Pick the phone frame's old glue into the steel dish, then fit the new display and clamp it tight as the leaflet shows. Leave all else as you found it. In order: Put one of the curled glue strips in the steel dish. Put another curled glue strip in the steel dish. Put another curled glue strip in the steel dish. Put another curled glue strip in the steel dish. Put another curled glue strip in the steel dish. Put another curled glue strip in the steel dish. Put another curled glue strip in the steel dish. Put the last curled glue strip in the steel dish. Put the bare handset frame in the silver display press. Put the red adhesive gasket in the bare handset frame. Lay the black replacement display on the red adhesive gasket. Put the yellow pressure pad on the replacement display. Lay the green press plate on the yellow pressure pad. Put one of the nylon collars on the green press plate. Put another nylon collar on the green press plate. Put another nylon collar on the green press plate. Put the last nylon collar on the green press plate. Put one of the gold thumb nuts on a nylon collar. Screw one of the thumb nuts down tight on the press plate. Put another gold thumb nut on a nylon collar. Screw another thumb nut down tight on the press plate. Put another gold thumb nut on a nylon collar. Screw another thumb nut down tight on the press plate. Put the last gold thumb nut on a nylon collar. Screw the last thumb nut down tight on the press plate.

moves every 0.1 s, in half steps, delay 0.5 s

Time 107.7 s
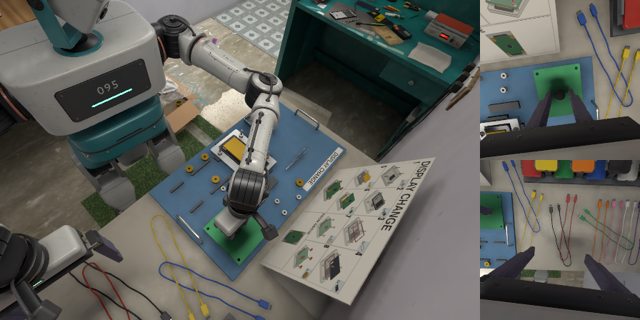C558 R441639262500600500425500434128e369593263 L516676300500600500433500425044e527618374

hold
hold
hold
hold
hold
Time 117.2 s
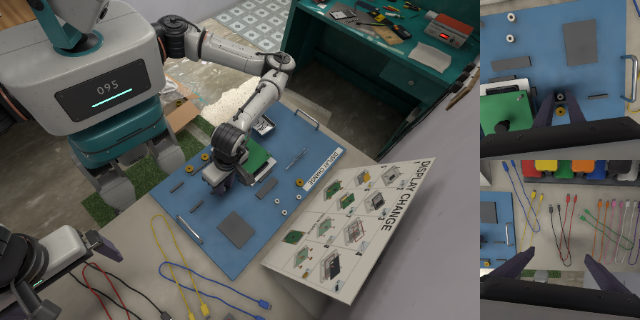C558 R441639262500600500425500434128e369593263 L505682332500600500433500425018e539620399

hold
L500492500
L499480501
L498466510
L498456524
L494452545
L491452565
L488462579
L488474585e506484567
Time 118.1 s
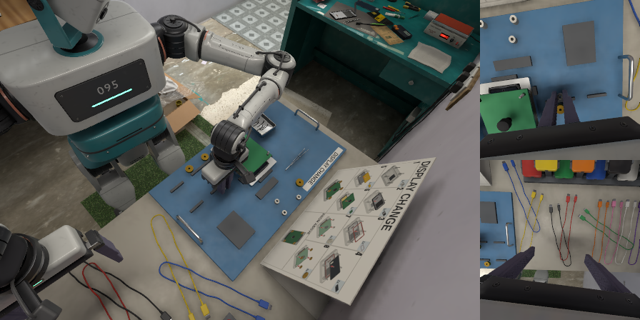C558 R441639262500600500425500434128e369593263 L505679332500600500433500425014e539619399

L488492582e503488567
L488506573
L492512552
L494512531
L497508514
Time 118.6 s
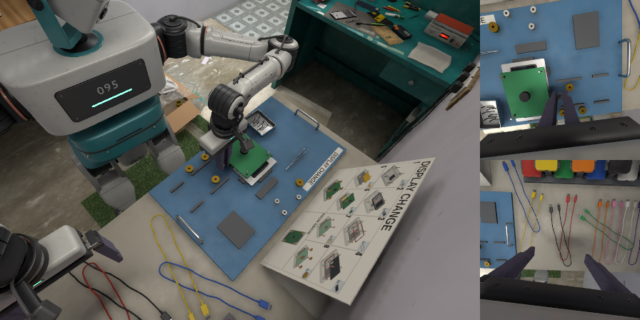C558 R441638262500600500425500434128e369593263 L503668348500600499433499425014e541614410

hold
hold
hold
hold
hold
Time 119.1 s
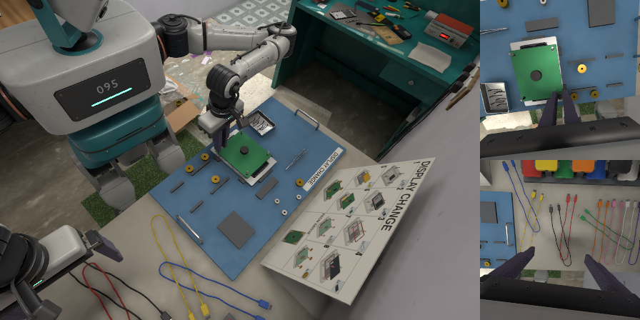C558 R441639262500600500425500434128e369593263 L501669363500600500434500425014e541613425

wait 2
L501502499
L501510499
L500520500
L500522500500500497500
L500518500
L499514499
L499510501
hold
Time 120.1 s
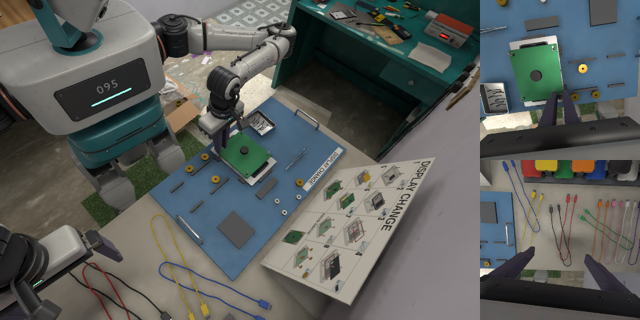C558 R441638262500600500425500434128e369593263 L501671363500600500433500425014e541614426

L499512501
hold
hold
L499510501500500503510
L499508501500500503505
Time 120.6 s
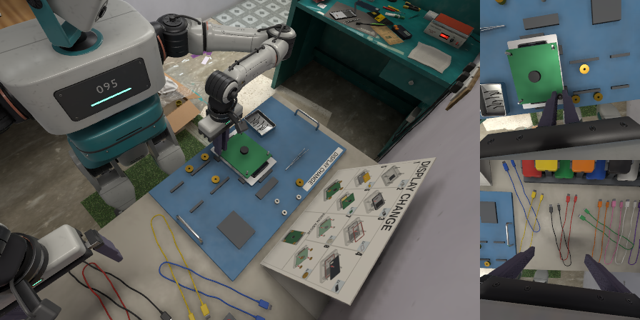C558 R441638262500600500425500434128e369593263 L501673363501600500434501425014e541615425

L500506500
L500496500
L499492499
L500494500
L503498503
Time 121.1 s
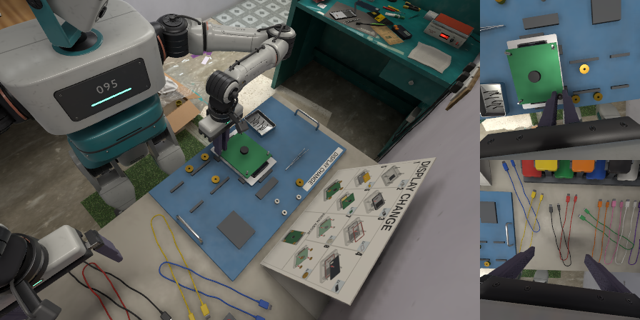C558 R441639262500600500425500434128e369593263 L501674363500600500434500425014e541615426

L504500504
hold
L500500500
L496500496
L493500493
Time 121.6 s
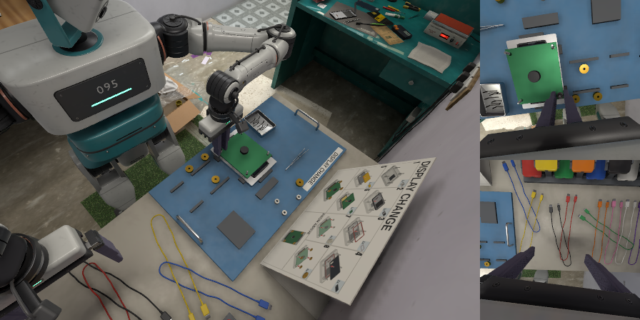C558 R441638262500600500425500434128e369593263 L501673363500600500434500425019e541616426

L494500494
L499500499
L501500501
L503500503
L503500503
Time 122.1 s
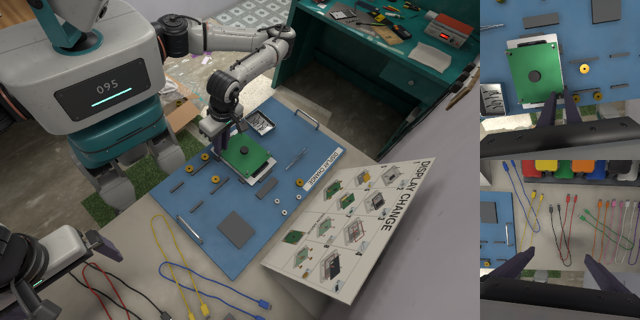C558 R441638262500600500425500434128e369593263 L501673363500600500434500425019e541616426

hold
hold
hold
L503484497501500499509
L507470493
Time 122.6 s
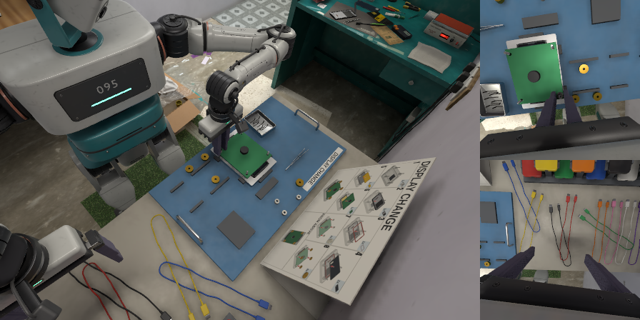C558 R441638262500600500425500434128e369593263 L501673363500600500434500425019e541616426

L523464478
L541468462
L560484444
L573502432
L580516427e502500465
L581522426
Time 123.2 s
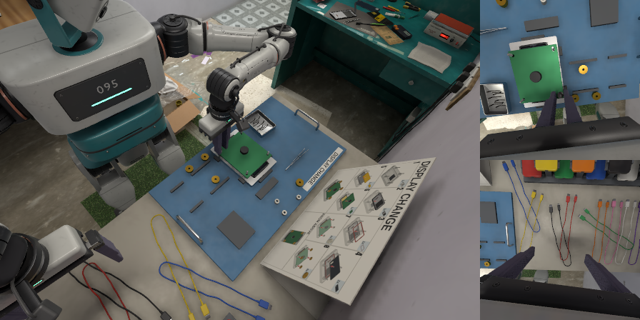C558 R441638262500600500425500434128e369593263 L502670362500600500433501425025e541614425

L582524423
L583528425
L583528425
L580528425
L576526429
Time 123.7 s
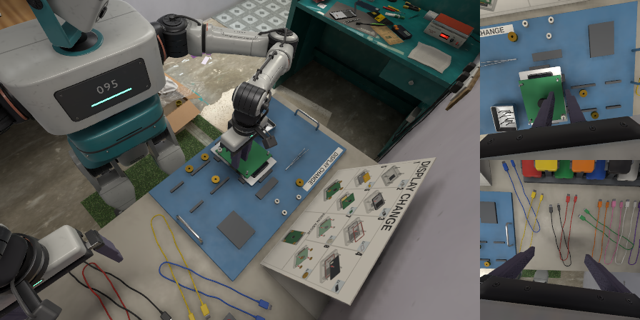C558 R441639262500600500425500434128e369593263 L518667347500600501434500425028e541613416

L570524437
L550518454
L531512472e489496472
L517506486497500497500
L506502494
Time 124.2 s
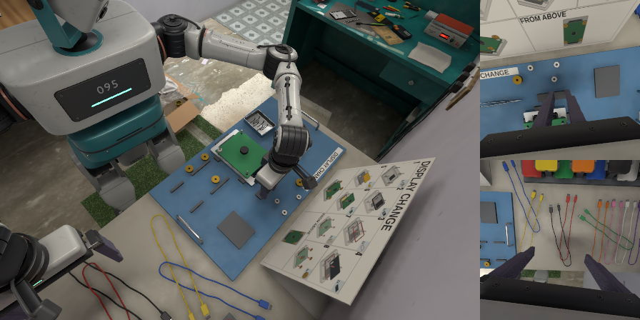C558 R441638262500600500425500434128e369593263 L540674326499600501434500425028e539616400

hold
hold
L500508500
L500514500
L500516500
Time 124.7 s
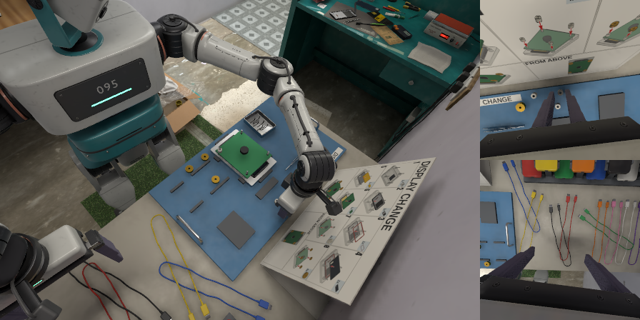C558 R441638262500600500425500434128e369593263 L552678316500600500433500425028e535616388

L500514500
L500510500
L501506501
hold
L500502500
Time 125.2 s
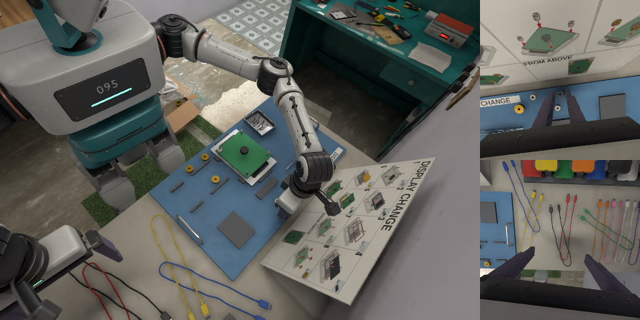C558 R441639262500600500425500434128e369593263 L552680315500600500433500425028e535617389

L499500499500502500481
L500500500
hold
hold
hold
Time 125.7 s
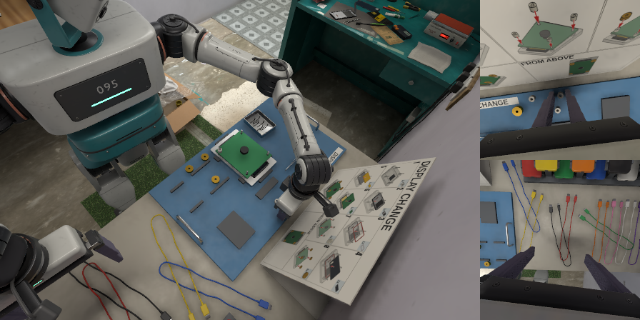C558 R441639262500600500425500434128e369593263 L552682316501600500433500425028e535618389

hold
hold
L500500500500500500494
hold
hold
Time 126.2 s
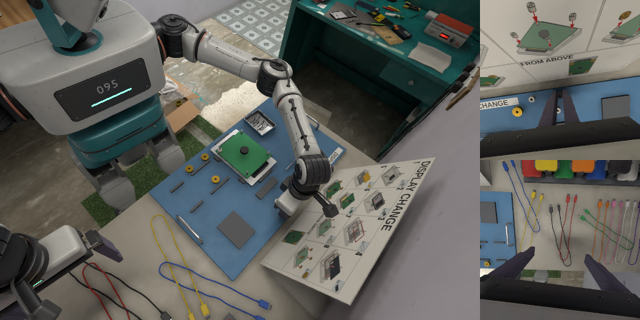C558 R441638262500600500425500434128e369593263 L552682316501600500433500426014e535618389

L490484510
L476466521
L457442539
L440430559e519474557
L426444573e519476565
L418466577
L421488574
L430500566
L449512547
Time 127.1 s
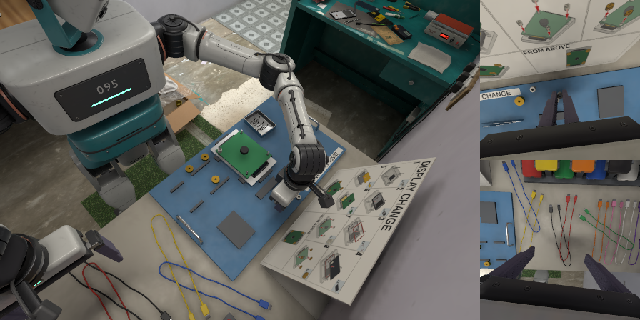C558 R441639262500600500425500434128e369593263 L547675320501600499433500426013e538616395

L467518529
L486512514
L496504504
hold
hold
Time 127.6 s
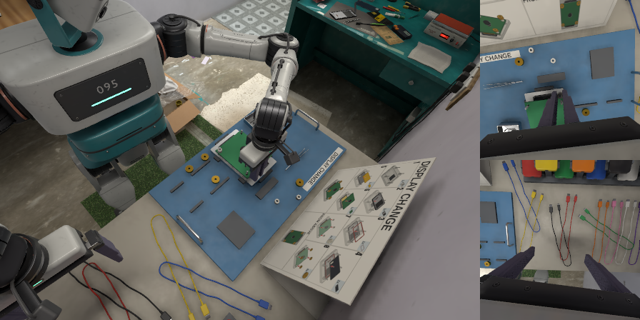C558 R441639262500600500425500434128e369593263 L527667339502600499433500426013e541613412

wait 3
L500512500
L500522500501498501500
L501522501
L500518500
L500514500
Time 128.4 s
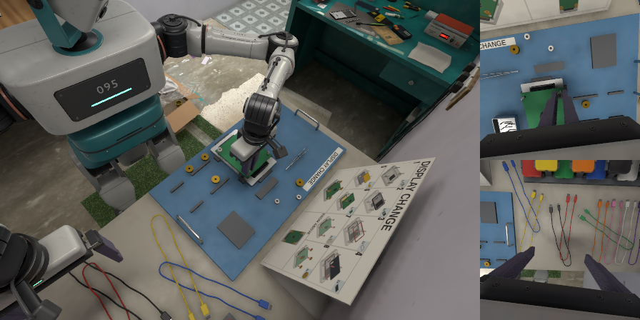C558 R441638262500600500425500434128e369593263 L523669343500600500433500426013e541615415

L500512500
hold
hold
L500500500500500500510
L500496500499500499506
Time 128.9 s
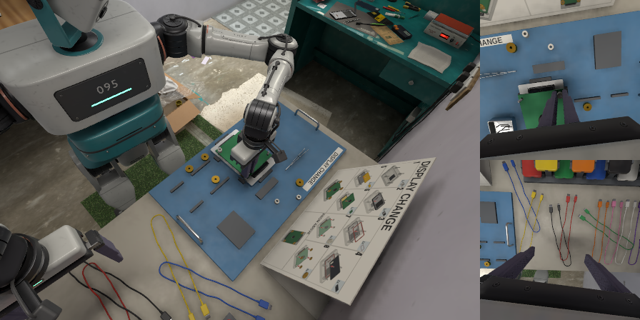C558 R441638262500600500425500434128e369593263 L523673344500600501434500425013e541616415

hold
L501494499
L500494500
L500496500
L501498501
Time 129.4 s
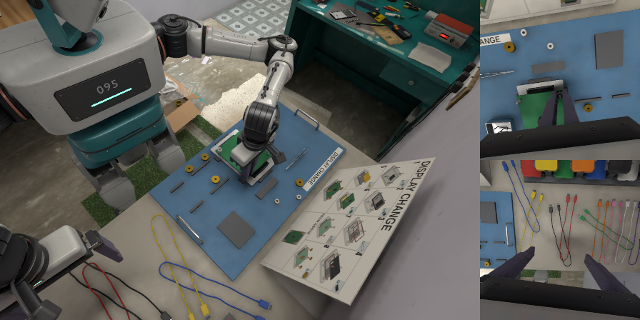C558 R441639262500600500425500434128e369593263 L523675344500600501434500425013e541617415

L504498504
hold
L500500500
L496500496
L493500493
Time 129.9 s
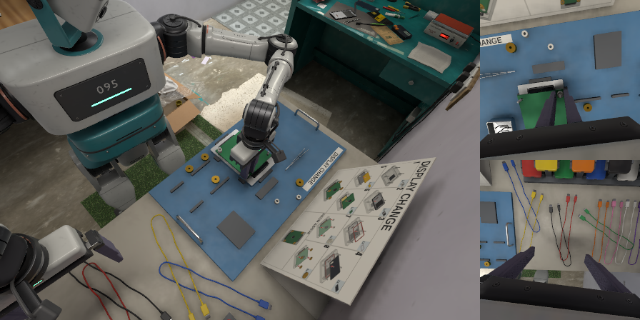C558 R441638262500600500425500434128e369593263 L523674344500600500433500425019e541617416

L494500494
hold
L503500503
L504500504
hold
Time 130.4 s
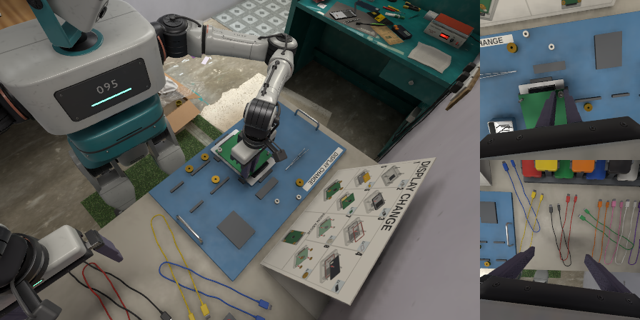C558 R441638262500600500425500434128e369593263 L523673344500600500434500425019e541617416

hold
hold
L500496500500500500509
L501490499
L509486494
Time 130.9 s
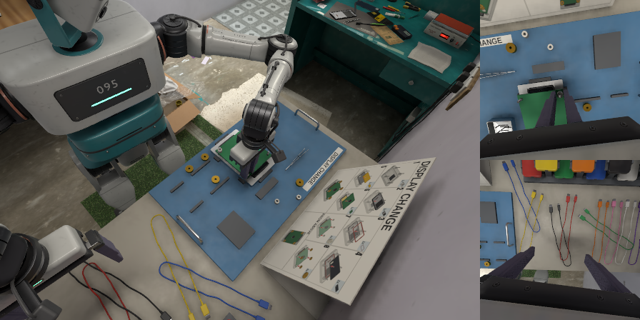C558 R441638262500600500425500434128e369593263 L523673343500600500434500425019e541617415

L519488485e500488489
L536496471
L550504460
L561516454
L566526450500500500500
L564530451
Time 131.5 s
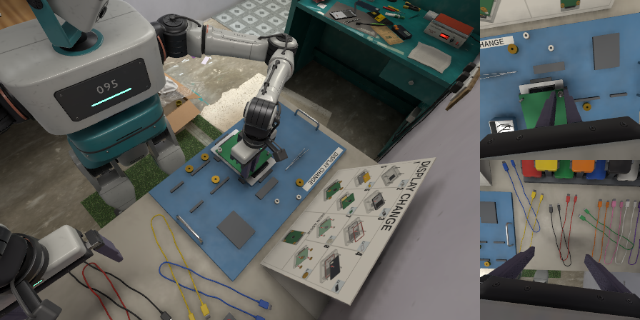C558 R441638262500600500425500434128e369593263 L524672343500600500433500425025e541616415

L557528455
L541520468
L526512481
L513506490
hold
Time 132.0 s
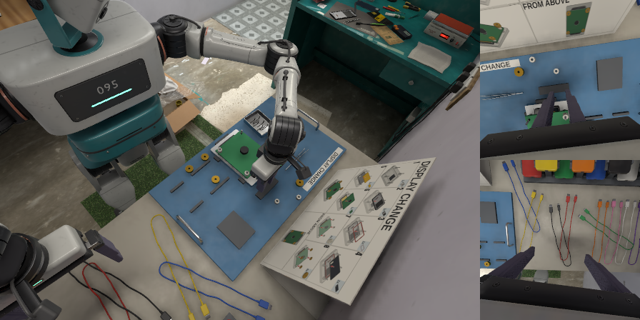C558 R441638262500600500425500434128e369593263 L537674332499600501434500425028e540616406

hold
hold
L499500499
L499502499
L499506499
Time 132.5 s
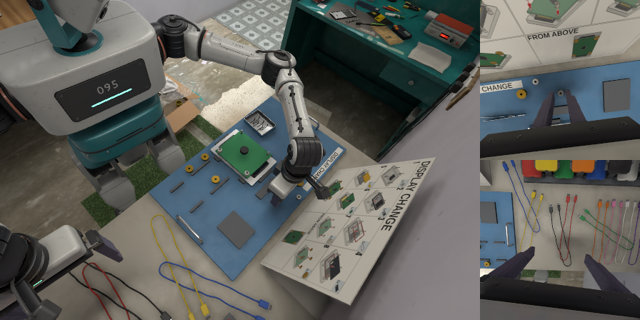C558 R441638262500600500425500434128e369593263 L547679325500600501433500425028e539618399

L499512499
L500514500e500500500
L500512500e500500503
L501508501e500502503
L500506500e500502500
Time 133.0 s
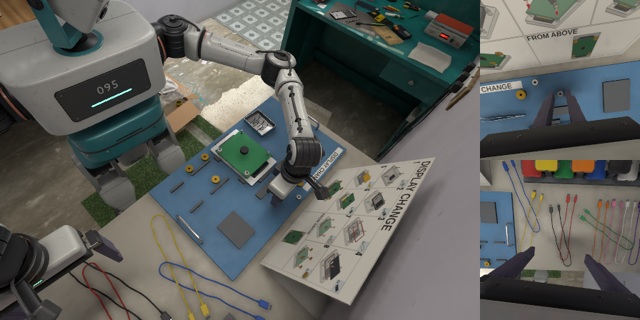C558 R441639262500600500425500434128e369593263 L547679324500600500433500425028e539618399

hold
hold
hold
L500500500500500500481
hold
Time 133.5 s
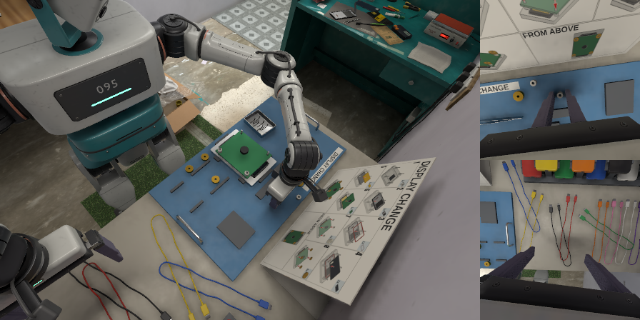C558 R441638262500600500425500434128e369593263 L547682324500600500433500425028e539619399

hold
hold
hold
hold
hold
L500500500500500500494
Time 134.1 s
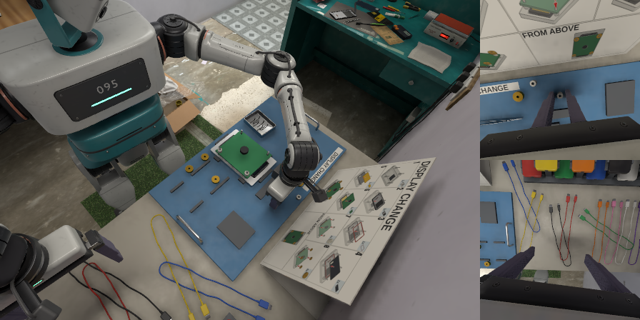C558 R441638262500600500425500434128e369593263 L547682324500600500434500425028e539618399

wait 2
L498486513
L495472530
L489452558
L485438582
L483438597
L480450606
L482474602e497488598
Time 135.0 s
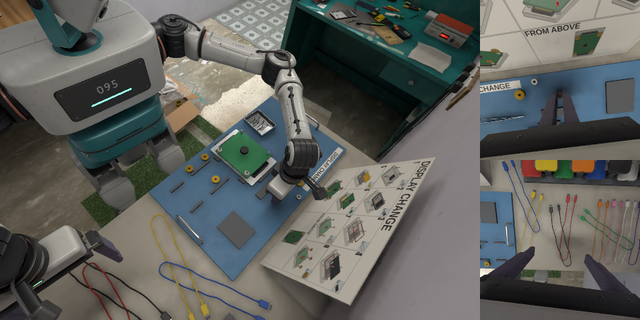C558 R441639261500600500425500434128e369593263 L547680326500600500433500425013e539618400

L483498592e490494588
L486514566
L491520539
L496514518
hold
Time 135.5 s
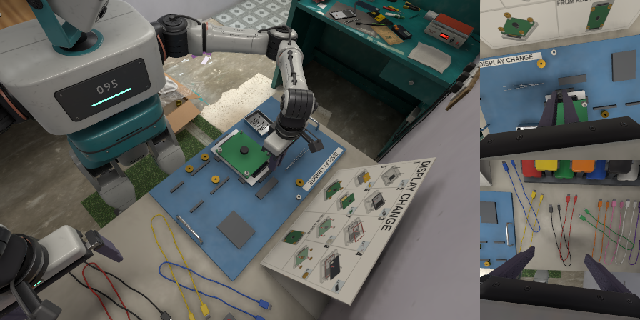C558 R441639262500600500425500434128e369593263 L543666350501600499434500425013e541614421

hold
hold
hold
hold
hold
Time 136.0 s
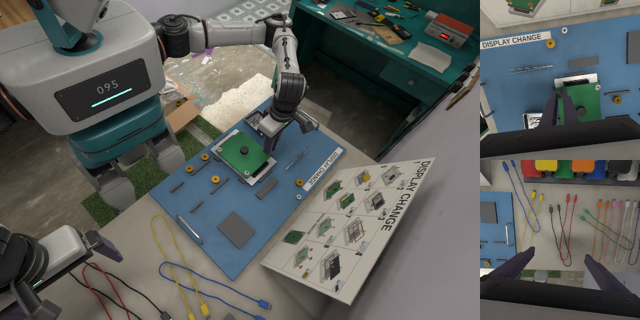C558 R441638262500600500425500434128e369593263 L540669363500600500433500425013e539614437

L501502501
L501504501
L500512500
L500520500
L500520500
L500518500
L500514500
L500512500
hold
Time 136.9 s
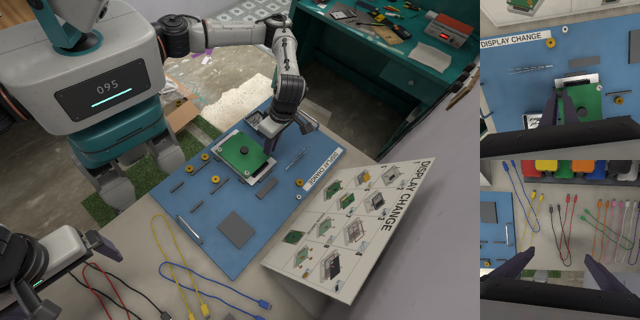C558 R441638262500600500425500434128e369593263 L540671363500600500434500425013e539614437

hold
L500510500499502501510
L500508500500502500506
L500506500501500501500
L500498500
L500494500
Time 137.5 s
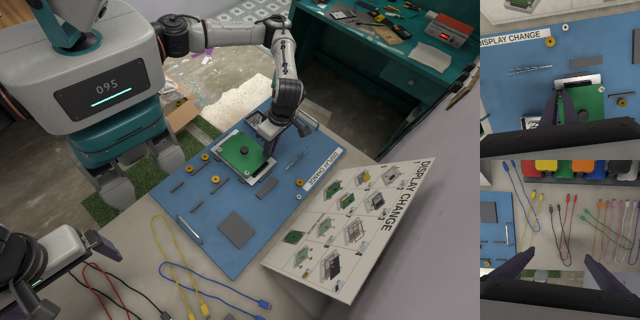C558 R441638262500600500425500434128e369593263 L540673363500600500434500425013e539615437

L501494499
L503496500
L503498503
hold
hold
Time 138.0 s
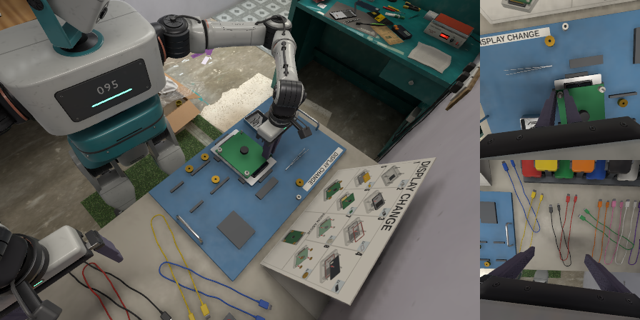C558 R441639261500600500425500434128e369593263 L540674363500600500433500426019e539615438

L497500497
L493500493
hold
hold
L503502503
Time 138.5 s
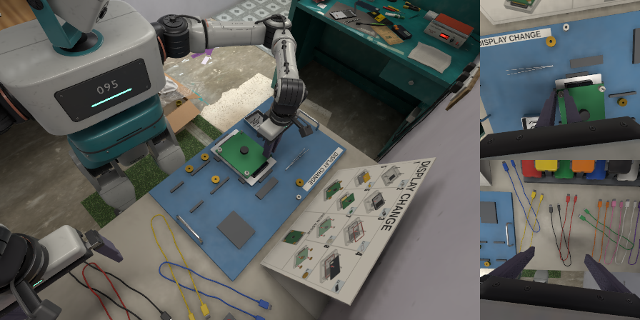C558 R441638262500600500425500434128e369593263 L541673363500600500433500426019e539615438

L504502504
L503500503
hold
hold
L500500500500530500500
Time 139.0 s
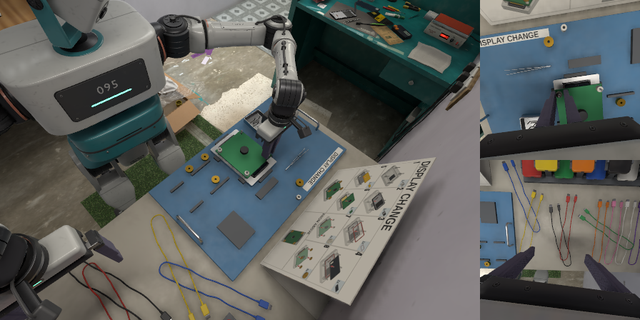C558 R441638262500600500425500434128e369593263 L540673362500600500433500426019e539615437

L500500500499558499500
L500500500499568499500
L500500500500568500500
L500500500501568499500e501492496
L500500500501564499500
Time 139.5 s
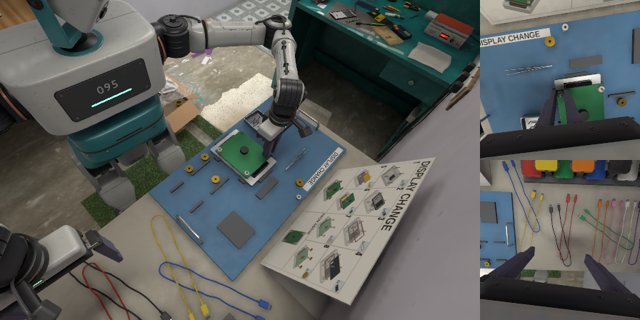C558 R441638262500600500425500434128e369593263 L540673363500600500431500428019e539615437

L503500500500540500500
L506500500
hold
L500500500
L494500500
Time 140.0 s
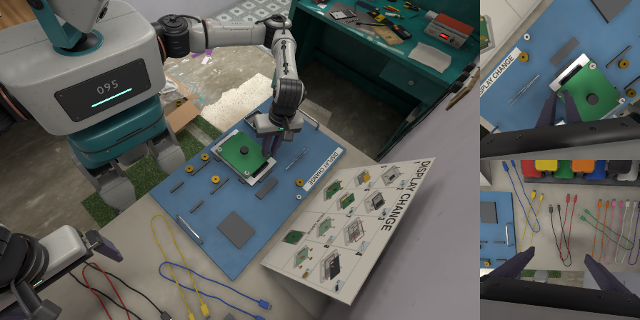C558 R441639262500600500425500434128e369593263 L540673363500600500401500483019e539615438

L490500498
L492500500
hold
L504500501
L506500500
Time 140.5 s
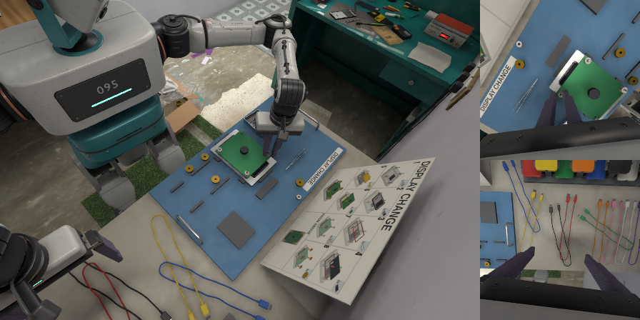C558 R441638262500600500425500434128e369593263 L541673363500600500400500494019e539615438

hold
hold
hold
L501486501500500500509
L501472499
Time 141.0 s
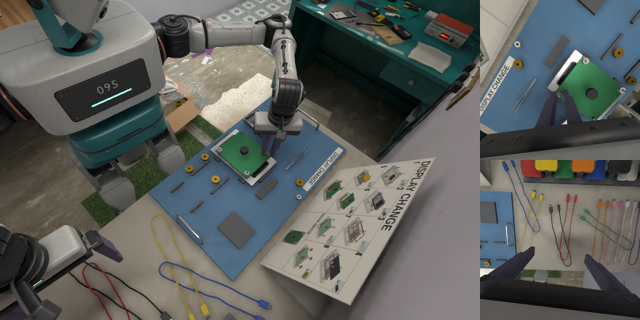C558 R441638262500600500425500434128e369593263 L540673363500600500400500494019e539615438

L509468489500498500500
L519474473500496500500
L536492451500490500500
L550510428500484500500
L560528413500480500500
L566538407499480499500
